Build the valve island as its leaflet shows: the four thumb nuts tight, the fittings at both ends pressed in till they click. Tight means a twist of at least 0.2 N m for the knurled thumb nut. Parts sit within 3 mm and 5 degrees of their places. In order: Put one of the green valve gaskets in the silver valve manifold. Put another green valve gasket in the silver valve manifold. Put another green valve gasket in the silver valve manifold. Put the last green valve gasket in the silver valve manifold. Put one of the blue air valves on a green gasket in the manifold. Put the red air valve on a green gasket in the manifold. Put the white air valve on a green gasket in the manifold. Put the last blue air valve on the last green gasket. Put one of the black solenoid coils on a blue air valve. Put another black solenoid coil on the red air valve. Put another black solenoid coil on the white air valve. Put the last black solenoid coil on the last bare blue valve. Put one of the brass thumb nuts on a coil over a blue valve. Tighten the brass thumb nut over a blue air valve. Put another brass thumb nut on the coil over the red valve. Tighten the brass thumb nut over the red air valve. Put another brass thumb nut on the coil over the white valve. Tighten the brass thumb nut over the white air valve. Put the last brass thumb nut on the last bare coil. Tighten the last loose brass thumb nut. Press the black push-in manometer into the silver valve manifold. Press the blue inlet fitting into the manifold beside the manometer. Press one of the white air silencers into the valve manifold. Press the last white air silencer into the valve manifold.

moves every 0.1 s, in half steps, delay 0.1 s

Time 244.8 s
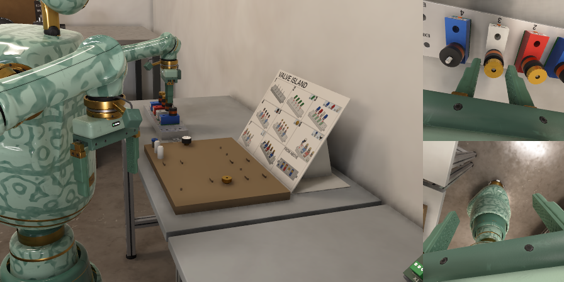C520 R454590431499600500445500416110e405551381 L459611665501600499473501596038e389572655

L514472457500494500500
L528478425500490500503e526478508
L539488401500488500500e542478509
L543498387500488500500e552476508
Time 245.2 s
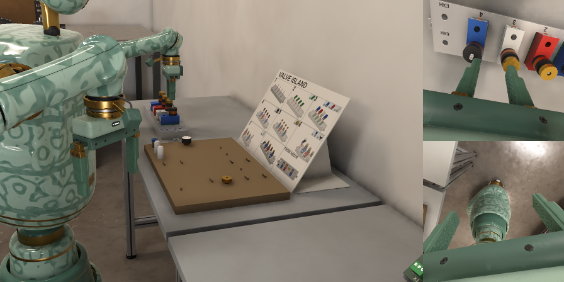C520 R454590431499600500445500416110e405551381 L464606653501600500468500595041e395568656

L544502383499486502500
L542502382497486501500
L542506382498486499500
L544508383498486499500
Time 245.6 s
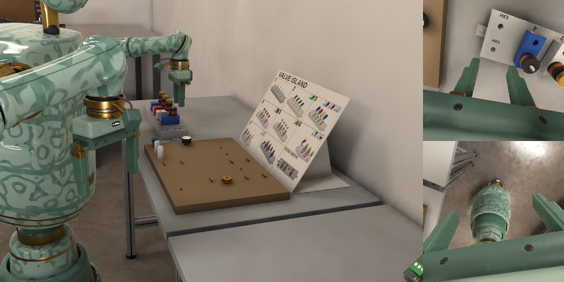C520 R454590431499600500445500416110e405551381 L474606627500600500458500591041e411559657

L544510383498486499500
L544512383498486499500
L544512383498486499500
L545512384497486498500e613464445
